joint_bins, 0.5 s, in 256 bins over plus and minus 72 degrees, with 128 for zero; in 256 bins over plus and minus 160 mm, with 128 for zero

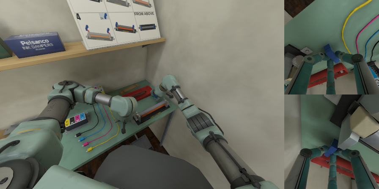R joints 62 -6 -41 53 68 -95 -73, 675 74 30, 30 34 -89, -75 66 0, 11, tips 0 -19 146, 7 8 143, -7 8 143. L joints 78 41 -96 133 106 -132 97, 413 232 30, 27 31 -91, -74 67 0, 11, tips 0 19 146, 8 -8 143, -7 -8 142. Torso joints 337. Base. Head 16 42. Camera 107 24 558, 71 20 -67, 27 -96 0

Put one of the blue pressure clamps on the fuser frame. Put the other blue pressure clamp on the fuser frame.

131 136 132 153 147 98 151 0 128 128 128 128 128 128 128 128 128 148 108 128 117 151 128 135 0 128 128 128 128 128 128 128 128 128 125 128 128 128 128 128
